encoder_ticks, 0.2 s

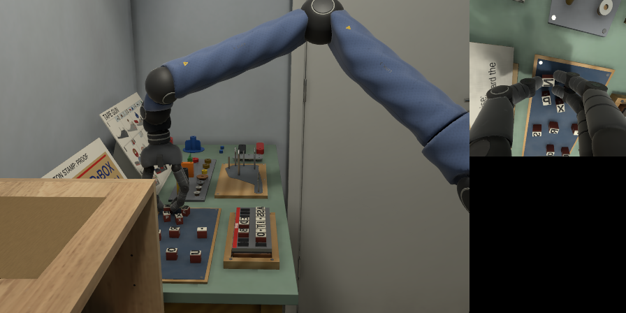R joints -25 134 -3 86 -61 43 -60, 668 -764 38, -5 1 -100, -96 26 6, 17, tips 0 -20 176, 15 20 178, -15 19 177. Torso joints 382. Base. Camera 875 383 523, -32 -90 -29, -94 34 -1
1761,3576,2019,3021,1356,2537,1368,17,0,-20,176,15,20,178,-15,19,177,382,0,0,2048

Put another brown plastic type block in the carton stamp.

1765,3579,2016,3019,1353,2542,1365,3,0,-14,173,15,14,176,-15,16,176,382,0,0,2048
